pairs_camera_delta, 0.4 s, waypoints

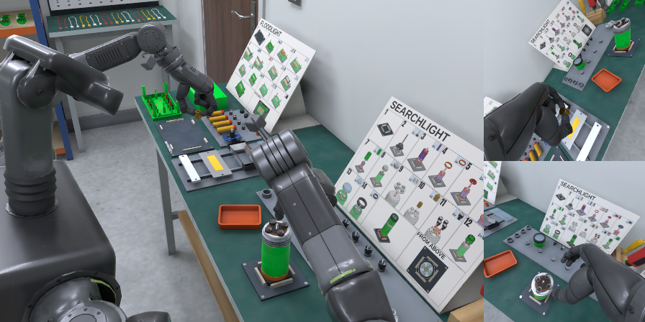R 102 90 869, -20 66 73, 86 -23 45, 56, tips 15 11 124, 24 82 125, 6 82 125, -10 40 66, -21 39 60. L -110 -113 1180, 0 85 53, -99 -7 12, 4, tips 18 -33 106, 18 -60 107, 6 -45 63, -11 -43 56, -22 -42 51. Base. Camera 1533, 0 -85 -53

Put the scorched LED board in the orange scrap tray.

R: position x=-30 y=-7 z=+19 rotation rx=-13.9 ry=+12.8 rz=-6.7 grip=+1 thumb thumb_x=+0 thumb_y=+0 thumb_z=+0 index index_x=+1 index_y=+1 index_z=+0 middle middle_x=+0 middle_y=+0 middle_z=+0 ring ring_x=+0 ring_y=+0 ring_z=-1 little little_x=+1 little_y=+0 little_z=+0 | L: position x=+0 y=+0 z=+0 rotation rx=+0.0 ry=+0.0 rz=+0.0 grip=-4 thumb thumb_x=+1 thumb_y=-6 thumb_z=-3 index index_x=+1 index_y=+7 index_z=-4 middle middle_x=+0 middle_y=+0 middle_z=+1 ring ring_x=+0 ring_y=+0 ring_z=+0 little little_x=+0 little_y=+0 little_z=+0 | base forward=+0 left=+0 turn_left=+0.0
